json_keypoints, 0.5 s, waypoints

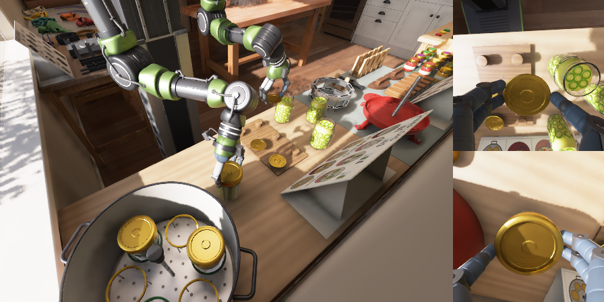R 476 -92 124, 1 1 -100, -33 94 0, 83, tips 0 -51 145, 12 50 146, -12 49 146. L 319 270 167, 0 -2 -100, 19 98 -2, 62, tips 0 39 145, 12 -40 147, -12 -41 146. Base. Camera 787 -332 641, -54 41 -73, 62 79 -2
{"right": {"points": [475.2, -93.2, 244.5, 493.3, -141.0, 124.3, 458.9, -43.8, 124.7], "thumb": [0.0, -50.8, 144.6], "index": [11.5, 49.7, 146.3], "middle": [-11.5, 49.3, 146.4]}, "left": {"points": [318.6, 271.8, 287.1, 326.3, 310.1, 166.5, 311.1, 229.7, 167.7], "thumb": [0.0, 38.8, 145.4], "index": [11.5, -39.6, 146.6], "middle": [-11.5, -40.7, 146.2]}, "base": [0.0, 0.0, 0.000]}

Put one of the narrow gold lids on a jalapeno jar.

{"right": {"points": [476.2, -91.1, 242.8, 473.1, -135.9, 123.1, 478.9, -47.8, 122.6], "thumb": [0.0, -16.0, 139.4], "index": [11.5, 23.4, 143.7], "middle": [-11.5, 23.0, 143.6]}, "left": {"points": [343.9, 356.5, 309.0, 337.0, 388.9, 188.9, 351.6, 323.4, 189.1], "thumb": [0.0, 36.0, 145.2], "index": [11.5, -37.4, 146.5], "middle": [-11.5, -39.3, 146.2]}, "base": [0.1, 0.0, 0.000]}
